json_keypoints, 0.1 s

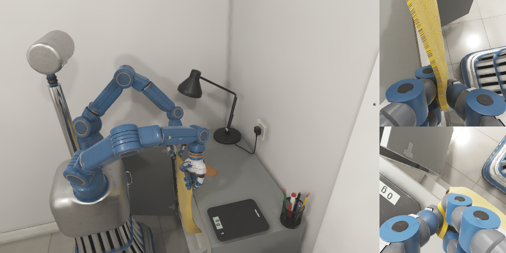R 468 -305 933, -19 -31 -93, -53 83 -17, 0, tips 0 -9 117, 15 8 120, -18 7 119. L 455 -18 874, -11 -54 -83, -99 15 3, 0, tips 0 9 116, 18 -7 119, -17 -9 120. Camera 273 -1136 1760, 19 82 -53, 97 -24 -4
{"right": {"points": [490.8, -267.4, 1045.1, 473.4, -313.1, 935.1, 462.8, -296.4, 931.7], "thumb": [0.0, -9.0, 116.6], "index": [15.5, 7.9, 119.6], "middle": [-17.8, 7.4, 119.3]}, "left": {"points": [468.2, 47.2, 973.9, 444.9, -16.3, 874.3, 464.6, -19.3, 873.6], "thumb": [0.0, 8.6, 116.4], "index": [17.8, -7.0, 119.1], "middle": [-16.8, -8.9, 120.0]}}

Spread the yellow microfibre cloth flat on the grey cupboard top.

{"right": {"points": [511.0, -265.3, 1016.9, 499.2, -306.4, 904.4, 487.3, -290.6, 901.6], "thumb": [0.0, 2.2, 109.0], "index": [14.7, 0.3, 115.7], "middle": [-15.4, 0.3, 115.8]}, "left": {"points": [488.9, 41.6, 975.1, 470.1, -5.0, 865.7, 489.8, -8.4, 865.6], "thumb": [0.0, -2.5, 109.1], "index": [15.5, -1.1, 115.6], "middle": [-14.8, -0.5, 115.2]}}
